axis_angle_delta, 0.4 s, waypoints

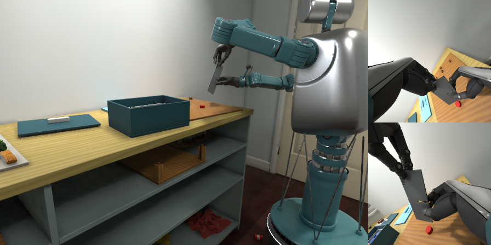R 518 273 937, -5 98 -17, 100 5 0, 9, tips 15 36 123, 24 59 126, 6 60 125. L 523 258 1041, 3 36 -93, -99 -13 -8, 0, tips 15 -40 124, 24 -51 126, 6 -52 125. Base. Camera -435 1174 1068, 78 -56 -27, -58 -81 2

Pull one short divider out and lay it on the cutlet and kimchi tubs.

right position: 0.2 -3.6 0.6; gripper: 1.9; thumb: 0.0 -0.6 0.1; index: 0.0 0.5 0.0; middle: 0.0 0.4 0.0
left position: 0.1 0.7 2.0; rotation: -0.36 -0.34 0.87 1.5; thumb: 0.9 -4.7 -3.4; index: -0.9 2.7 -1.6; middle: -0.3 2.5 -1.7
